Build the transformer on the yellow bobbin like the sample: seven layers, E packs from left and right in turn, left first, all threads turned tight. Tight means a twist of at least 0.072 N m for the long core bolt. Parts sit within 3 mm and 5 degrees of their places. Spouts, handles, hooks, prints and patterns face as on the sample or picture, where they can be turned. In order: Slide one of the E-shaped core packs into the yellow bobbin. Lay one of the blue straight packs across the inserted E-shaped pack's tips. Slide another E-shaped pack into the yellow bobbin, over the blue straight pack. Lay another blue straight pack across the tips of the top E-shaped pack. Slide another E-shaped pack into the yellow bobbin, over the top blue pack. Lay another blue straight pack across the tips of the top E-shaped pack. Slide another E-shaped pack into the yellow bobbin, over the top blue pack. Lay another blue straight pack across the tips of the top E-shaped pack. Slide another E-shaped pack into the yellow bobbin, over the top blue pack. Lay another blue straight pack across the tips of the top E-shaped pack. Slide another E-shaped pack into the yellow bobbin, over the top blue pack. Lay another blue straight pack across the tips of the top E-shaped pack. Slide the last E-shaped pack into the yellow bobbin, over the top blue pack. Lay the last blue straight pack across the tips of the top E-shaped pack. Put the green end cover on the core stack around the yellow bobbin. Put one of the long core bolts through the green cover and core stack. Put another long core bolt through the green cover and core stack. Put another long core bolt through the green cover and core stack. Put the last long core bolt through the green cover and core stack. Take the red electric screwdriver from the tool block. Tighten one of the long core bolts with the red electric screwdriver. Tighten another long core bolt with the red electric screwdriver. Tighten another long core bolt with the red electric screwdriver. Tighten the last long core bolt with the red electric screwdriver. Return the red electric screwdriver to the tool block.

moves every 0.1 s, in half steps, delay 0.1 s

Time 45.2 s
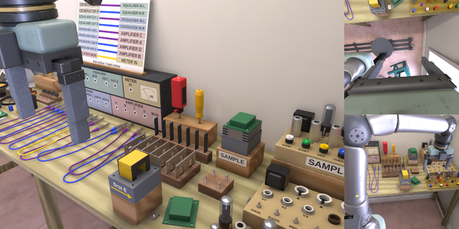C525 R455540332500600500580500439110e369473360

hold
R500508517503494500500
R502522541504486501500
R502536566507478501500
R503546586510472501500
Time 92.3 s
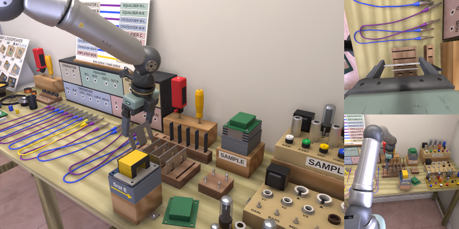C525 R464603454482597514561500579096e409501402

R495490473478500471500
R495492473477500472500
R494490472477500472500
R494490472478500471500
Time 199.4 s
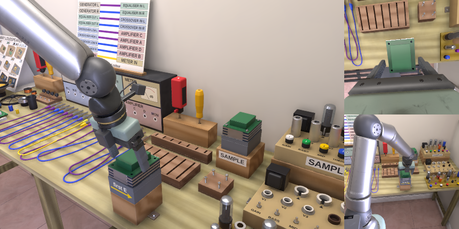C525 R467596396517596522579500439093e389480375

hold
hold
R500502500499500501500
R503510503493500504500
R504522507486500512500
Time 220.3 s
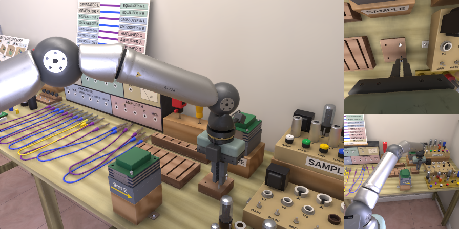C525 R522619407500600500580500439008e436534394

R480400497501522501500
R477396498501524501500
R469402495500526500500
R455408492500530500500
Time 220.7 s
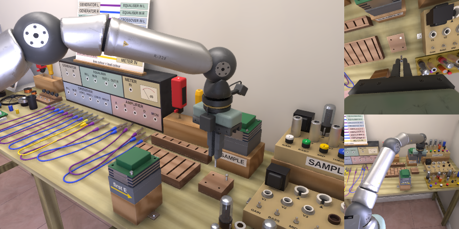C525 R517595406500600500567500426008e428517393

R436424488500530500500
R418450484499530501500
R404474485499528501500e417422506
R398492482500526500500e415430501
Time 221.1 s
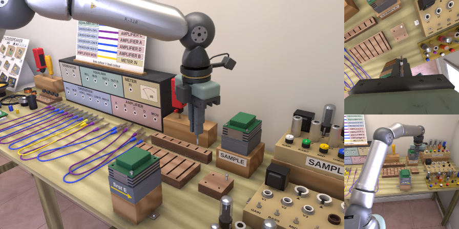C525 R504581404500600500551500414008e416503393

R396502480500524500500
R396502480499524501500
R395502482500524503500
R395502482500524503500
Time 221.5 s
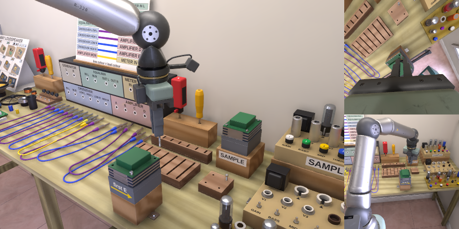C525 R481580400501600500533500406008e397488391

R404506482499522501500
R412512484499520501500
R436522488500514500500
R470534493500506500500
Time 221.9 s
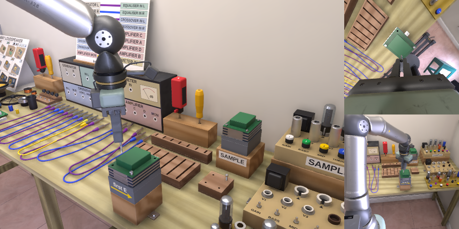C525 R457582396501600500515500401008e379478383

R494532500
R501516501
hold
R500500500
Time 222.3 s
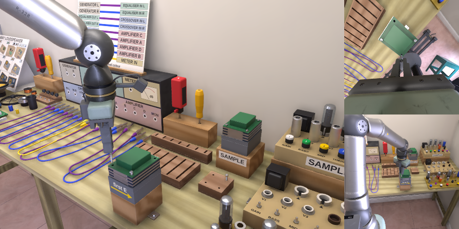C525 R455587395500600500513500401008e380479384

hold
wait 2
R500502500
R500504500499500501500
R500506500
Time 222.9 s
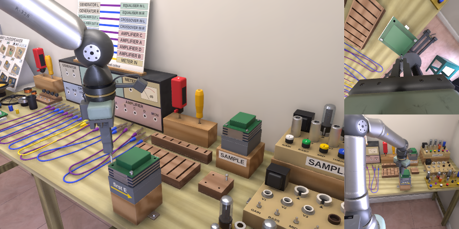C525 R455588395500600500513500401008e381479385

R500508500
R501508499
R500510500
R500510500
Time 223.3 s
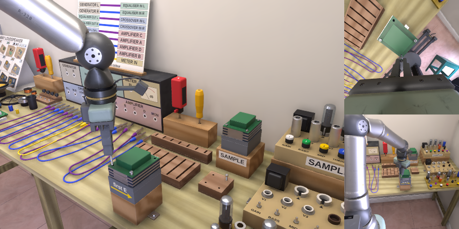C525 R455590395500600500513500401008e382480385

R500510500
R500510500
R500510500
R500510500
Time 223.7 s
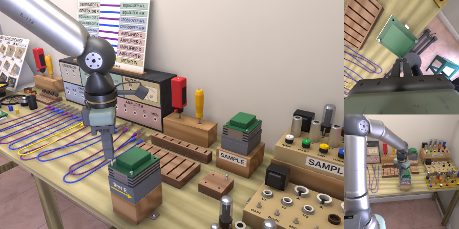C525 R455592395500600500513500401008e383480386

R500512500
R500512500
R500510500
R500510500
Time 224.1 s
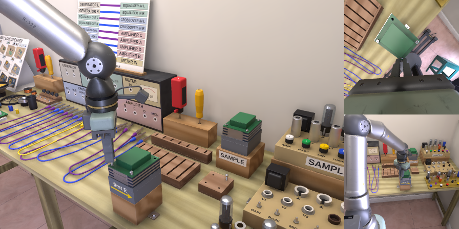C525 R455594395500600500514500401008e384481387

R500510500
R500510500
R500510500
R500508500
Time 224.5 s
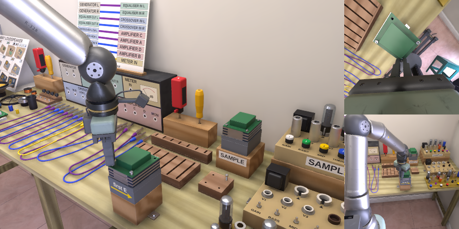C525 R455596395500600500513500401008e385481388

R500504500
hold
hold
R500502500500500500510
R500502500500500500506
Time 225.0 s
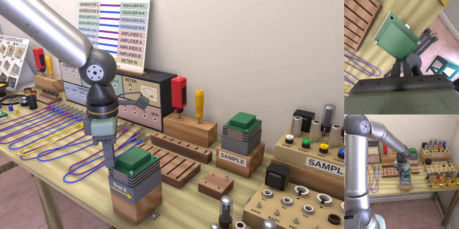C525 R455597395500600499513500401008e385482388

hold
hold
R500484500
R503456500500496500500
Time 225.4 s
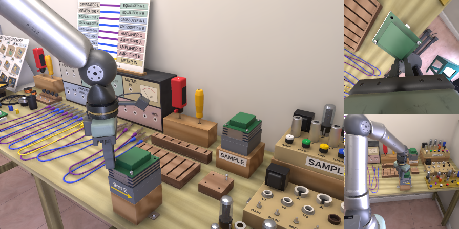C525 R455597395500600499513499401014e385481388

R527452507500492497500
R567470520501490496500
R595492528500488497500
R602502530500488497500
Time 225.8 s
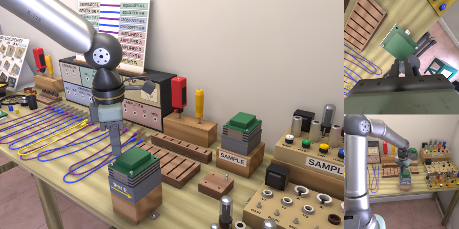C525 R465589398502600500520499402014e390484390

R602506530503488497511
R605508529503490497500
R605510529501490496500
R604510531503488494500
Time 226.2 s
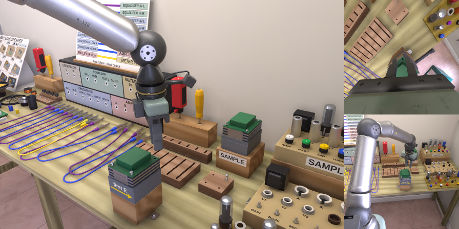C525 R486590404503600501527500404025e403493395

R602512530503488494500
R602518530501488496500
R597534530501490496500
R587556526503490494500
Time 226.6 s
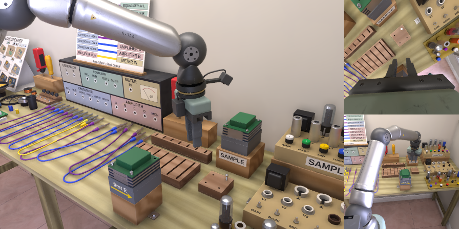C525 R511594411506600502537500407025e424514397

R572574520503488494500
R561586517501490496500
R547584515503492497500
R530570509503494497500
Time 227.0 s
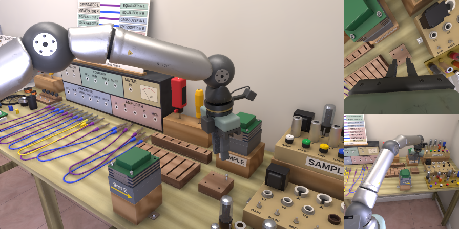C525 R525608415508600504543500410025e434531396

R517554505
R507544504
R501532501
R500514500
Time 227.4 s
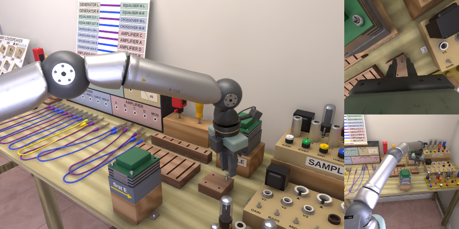C525 R530621417509599505546501411025e438542396

hold
hold
hold
hold
R500500500500498500475
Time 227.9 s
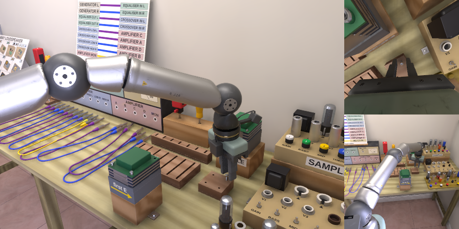C525 R530623417509599505546501411025e439543396

hold
hold
hold
R500488500
R500464500
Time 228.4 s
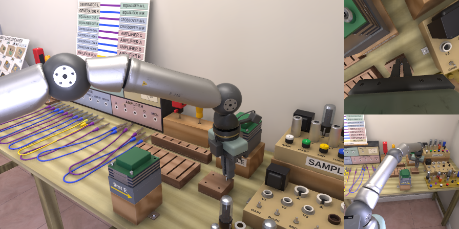C525 R530623417509599505546501411008e439543396

R496436499
R487418496e479448507
R479406493500498500500e472434506
R474404492
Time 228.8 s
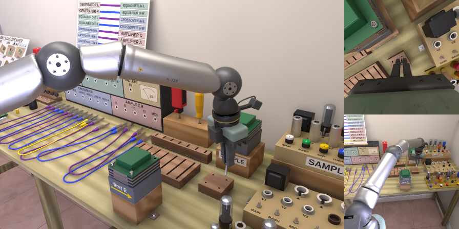C525 R529610416509599505546501411008e436535396

R470408491499496501500
R464410491
R450422485500496500500
R432438478500496500500
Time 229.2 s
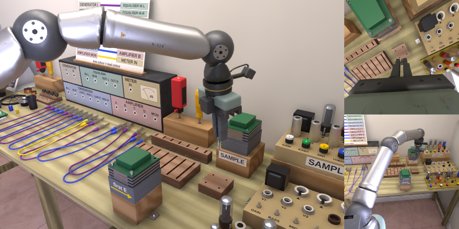C525 R522590414509599505549500413008e428520395

R418460476500496500500
R410482472499496501500
R406496470499496501500
R405502472499496501500
